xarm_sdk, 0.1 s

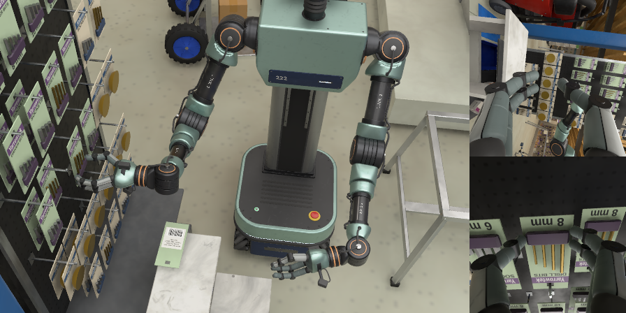R 515 -599 559, 0 -100 2, 100 0 0, 67, tips 0 -42 145, 12 41 147, -12 41 146. L 649 -30 369, 28 -95 -14, 10 -12 99, 28, tips 0 23 145, 12 -21 147, -12 -22 146. Camera 1422 -76 1741, -65 -7 -76, -13 99 2
right.set_servo_cartesian([515.3, -598.5, 558.9, 1.3, 88.7, -88.4])
right.set_gripper_position(449)
right.move_thumb(0.0, -42.3, 145.4)
right.move_index(11.5, 41.3, 146.6)
right.move_middle(-11.5, 41.5, 146.5)
left.set_servo_cartesian([648.8, -30.0, 369.3, 98.3, 3.5, 16.7])
left.set_gripper_position(186)
left.move_thumb(0.0, 23.2, 145.2)
left.move_index(11.5, -21.5, 146.5)
left.move_middle(-11.5, -21.5, 146.3)

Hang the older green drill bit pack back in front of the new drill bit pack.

right.set_servo_cartesian([515.3, -598.4, 558.8, 1.3, 88.7, -88.4])
right.set_gripper_position(332)
right.move_thumb(0.0, -37.3, 145.4)
right.move_index(11.5, 37.1, 146.6)
right.move_middle(-11.5, 36.5, 146.5)
left.set_servo_cartesian([649.1, -30.0, 369.5, 98.3, 3.5, 16.7])
left.move_thumb(0.0, 23.0, 145.1)
left.move_index(11.5, -22.1, 146.0)
left.move_middle(-11.5, -21.6, 146.2)
